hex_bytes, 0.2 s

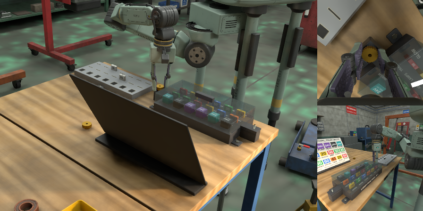R 36 561 1229, -1 100 1, 99 1 11, 28. Base. Camera 1487, 3 47 88, 100 -5 0

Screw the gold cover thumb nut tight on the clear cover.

8017F97FF7FA80396EFFF800800800
